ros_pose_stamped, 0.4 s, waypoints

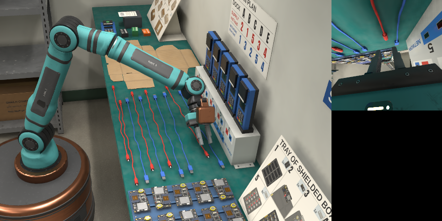R 761 -445 59, 8 -74 -67, 99 11 0, 27. Base. Camera 305 -1656 1098, 19 80 -57, 98 -21 3
pose: {position: {x: 0.7611, y: -0.4447, z: 0.0593}, orientation: {x: 0.610, y: 0.680, z: -0.272, w: 0.304}}
gripper: {position: 0.0270}
base: {forward: 0.0000, left: 0.0000, turn_left: 0.000}

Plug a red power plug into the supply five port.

pose: {position: {x: 0.7645, y: -0.4522, z: 0.0168}, orientation: {x: 0.615, y: 0.675, z: -0.275, w: 0.301}}
base: {forward: 0.0000, left: -0.0001, turn_left: 0.000}
